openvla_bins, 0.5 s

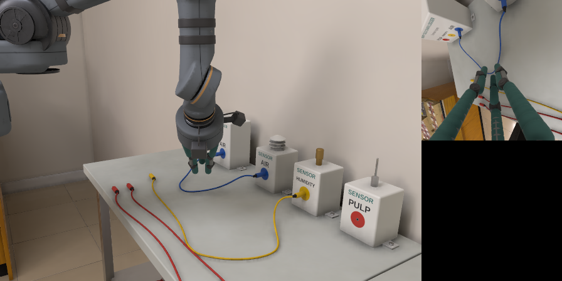R -22 63 923, 0 57 82, 86 42 -29, 22. Base. Camera 403, 1 -96 -27

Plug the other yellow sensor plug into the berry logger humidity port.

59 132 172 128 59 107 44 128 128 128
